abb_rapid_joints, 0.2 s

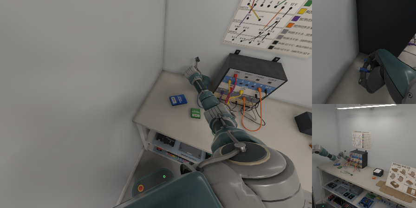R joints 34 37 -14 57 -9 -84 134, 576 -592 33, 45 -34 -83, -62 -78 -2, 0, tips 18 35 106, 19 55 109, 7 45 63, -10 43 55, -22 42 51. Torso joints 722. Base. Camera 121 -33 632, 53 -21 -82, -37 -93 0
MoveAbsJ [34.0,37.4,-14.0,57.5,-9.1,-84.0,133.9], vmax, fine, tool0;
g_MoveTo 0.2;
Set_thumb [18.3,34.9,106.4];
Set_index [19.4,55.3,108.6];
Set_middle [6.6,44.8,62.8];
Set_ring [-9.9,43.2,55.4];
Set_little [-21.8,42.0,51.0];
Set_torso [721.6];
Set_base [0.0,0.0,0.0];

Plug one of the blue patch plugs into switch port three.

MoveAbsJ [34.5,38.6,-8.7,63.9,-3.3,-90.6,130.6], vmax, fine, tool0;
g_MoveTo 0.1;
Set_thumb [18.3,44.9,101.4];
Set_index [20.4,45.4,102.6];
Set_middle [6.6,44.8,62.7];
Set_ring [-10.1,43.6,55.2];
Set_little [-21.4,42.0,51.0];
